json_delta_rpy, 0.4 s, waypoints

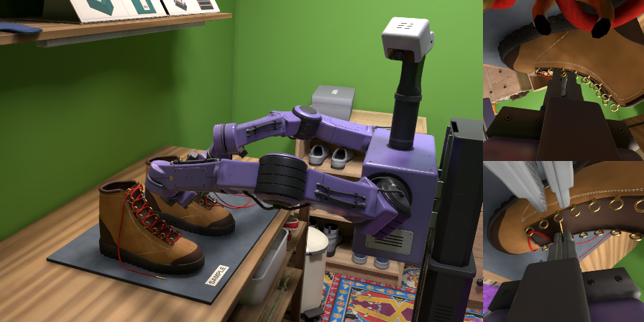R 565 86 121, 41 -26 -87, 85 -23 47, 3. L 582 162 127, 9 -81 -58, 85 -23 47, 12. Base. Camera 58 1267 671, 30 -89 -34, -94 -33 4

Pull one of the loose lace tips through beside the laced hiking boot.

{"right": {"position": {"x": 4.5, "y": 11.1, "z": -2.6}, "rotation": {"roll": 6.1, "pitch": -1.8, "yaw": 3.3}, "grip": 0.00}, "left": {"position": {"x": 1.3, "y": -19.2, "z": -12.0}, "rotation": {"roll": 0.2, "pitch": -0.4, "yaw": 0.5}}}
